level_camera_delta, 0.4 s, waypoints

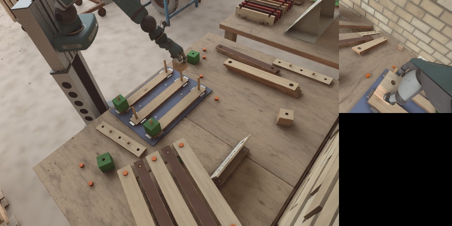R -36 721 930, 15 98 14, 76 -2 -65, 33, tips 16 14 124, 15 79 125, 6 45 63. Base. Camera 1738, -9 77 63, 99 12 0

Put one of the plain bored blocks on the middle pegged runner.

R500535500500500500485t501522496i502478495m500500500
